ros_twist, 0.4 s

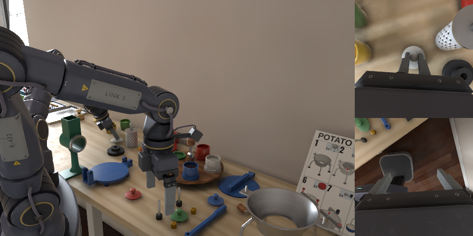R 339 -288 253, 0 0 -100, 0 -100 0, 110. L 451 618 31, 47 -1 -88, 0 -100 1, 18. Base. Camera 102 -919 687, 38 86 -34, 91 -40 1

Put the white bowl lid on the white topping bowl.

right_twist: {linear: {x: 0.000, y: 0.001, z: 0.000}, angular: {x: 0.00, y: 0.00, z: 0.00}}
right_gripper: {position: 0.110}
left_twist: {linear: {x: 0.000, y: 0.001, z: 0.089}, angular: {x: 0.00, y: 0.00, z: 0.04}}
left_gripper: {position: 0.010}
cmd_vel: {linear: {x: 0.000, y: 0.000}, angular: {z: 0.000}}
